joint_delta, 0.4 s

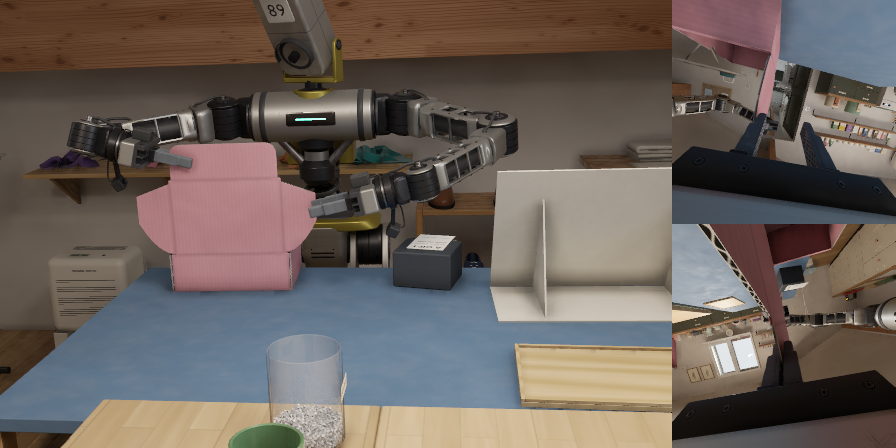R joints 78 61 -69 82 -25 76 -75, 478 -198 272, -3 97 -26, -100 -3 1, 2. L joints 83 46 -95 84 -11 49 -93, 510 62 181, 3 -98 -21, 100 4 0, 48. Torso joints 373. Base. Camera 2049 282 537, -96 -12 -24, -11 99 -4

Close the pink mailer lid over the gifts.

R497500500499500500497498 L512541476610505429498515 B500500500
